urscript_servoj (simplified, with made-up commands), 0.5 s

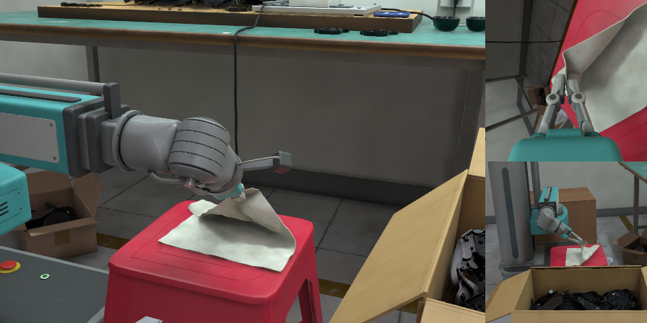R joints 92 9 9 53 -94 -24, 187 -492 542, 80 3 -60, -54 -38 -75, 2. Torso joints 159. Camera -539 -773 863, 88 33 -33, 36 -93 1
servoj([1.6089, 0.009, 0.009, 0.9267, -1.6319, -0.4175])
rq_move(249)
set_torso([0.159])

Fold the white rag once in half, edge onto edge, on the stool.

servoj([1.6369, 0.011, 0.011, 0.7065, -1.6586, -0.6542])
rq_move(255)
